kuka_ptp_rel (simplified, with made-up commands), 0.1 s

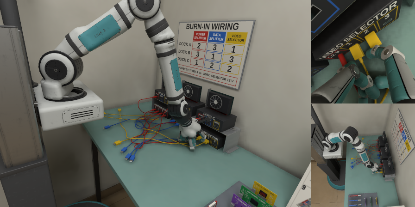R joints 28 46 117 -45 -23 -161, 597 -207 820, 60 0 -80, -80 -1 -60, 39, tips 0 28 100, 21 -7 147, 16 22 108, -16 22 108, -21 -7 146. Torso joints 713. Base. Camera -43 -704 1305, 56 75 -36, 81 -58 6

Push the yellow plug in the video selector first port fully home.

GRIP(38.4)
SET_index({index_x -9.5, index_y 3.8, index_z -0.4})
SET_little({little_x 9.1, little_y 3.1, little_z -0.2})
